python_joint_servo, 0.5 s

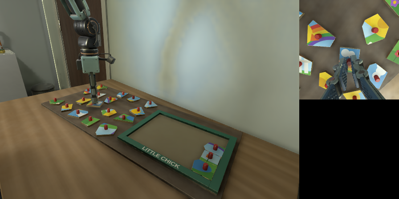R joints -33 48 -10 105 17 28 38, 468 201 776, 0 1 -100, -47 -88 -1, 10. Torso joints 357. Base. Camera 168 -403 1061, 67 62 -41, 69 -72 4
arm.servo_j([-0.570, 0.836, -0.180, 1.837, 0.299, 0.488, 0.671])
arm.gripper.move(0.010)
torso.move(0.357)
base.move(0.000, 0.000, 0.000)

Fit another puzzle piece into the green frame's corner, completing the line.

arm.servo_j([-0.365, 0.763, -0.150, 1.859, 0.211, 0.526, 0.404])
arm.gripper.move(0.000)
